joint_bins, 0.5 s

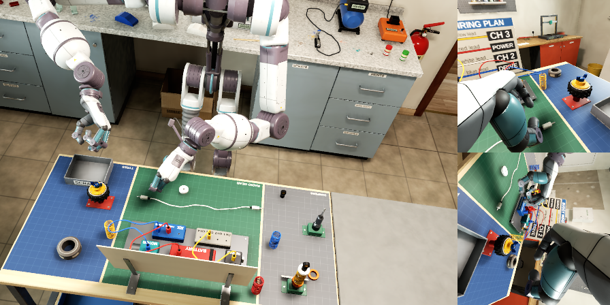R joints 7 85 -19 134 10 -33 4, 571 -374 207, 72 -38 -58, 47 88 0, 12, tips 24 36 133, 26 81 135, 9 54 92. L joints 29 12 -37 114 15 -70 46, 598 -125 95, 3 -47 -88, -99 13 -10, 12, tips 24 -36 133, 26 -81 135, 8 -54 93. Torso joints 549. Base. Camera 1475 116 1293, -67 0 -74, -10 99 10

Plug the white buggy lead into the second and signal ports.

128 128 128 128 128 128 128 25 128 128 128 128 128 128 128 128 128 118 130 123 110 131 154 152 26 128 128 128 128 128 128 128 128 128 128 128 128 128
